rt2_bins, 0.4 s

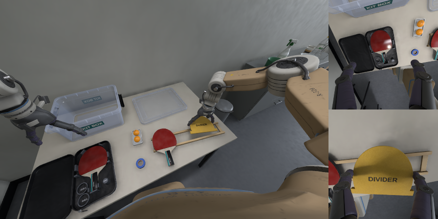R 421 -349 880, 0 0 -100, -14 -99 0, 126, tips 0 -78 144, 0 77 145. L 381 300 1082, 0 0 -100, 0 -100 0, 126, tips 0 75 146, 0 -74 147. Base. Head -15 48. Camera 94 -21 1456, 65 -17 -74, -26 -97 0

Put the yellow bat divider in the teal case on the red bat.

0 142 209 128 127 130 99 6 128 128 128 128 128 128 128 128 128 128 128 128 0 128 128 128 128 128 128 128 128 128 128 128
